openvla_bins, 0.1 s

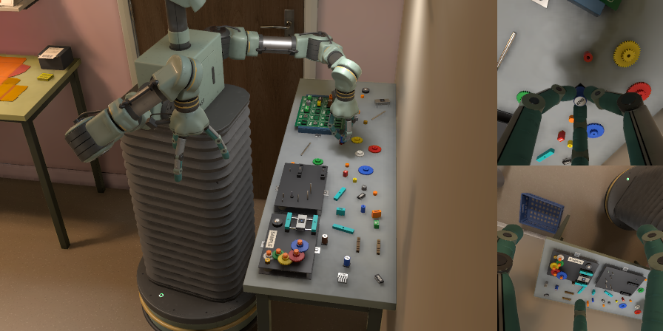R -140 -19 1472, 4 81 59, 38 -56 74, 142, tips 0 -82 147, 71 41 147, -71 41 147. L 323 -102 1991, 5 81 59, 72 -43 54, 13, tips 0 14 146, 12 -7 147, -13 -8 146. Base. Camera 1164, -4 -81 -59

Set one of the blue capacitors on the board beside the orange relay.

128 128 128 128 128 128 255 128 128 128 128 128 128 128 128 128 130 120 137 129 150 143 0 128 128 128 128 128 128 128 128 128 128 128 128
